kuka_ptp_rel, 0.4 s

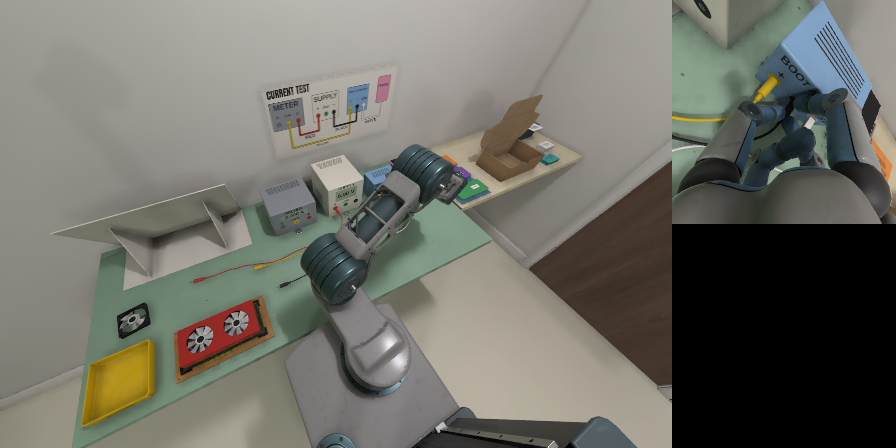R joints -6 85 51 86 -45 25 37, 526 -400 52, 65 -1 -76, 0 -100 0, 0, tips 0 -11 158, 31 0 157, 0 9 156, 23 0 99. Torso joints 591. Base. Head -28 51. Camera 5 128 737, 55 -29 -78, -46 -89 0

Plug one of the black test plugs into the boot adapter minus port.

PTP_REL {A1 -0.18, A2 1.85, A3 -0.71, A4 1.51, A5 -0.48, A6 0.04, A7 -1.47}
GRIP(0.0)
SET_thumb({thumb_x 0.0, thumb_y -3.3, thumb_z 1.7})
SET_middle({middle_x 0.0, middle_y 3.8, middle_z 1.7})
SET_base({forward 0.2, left 0.0, turn_left 0.05})
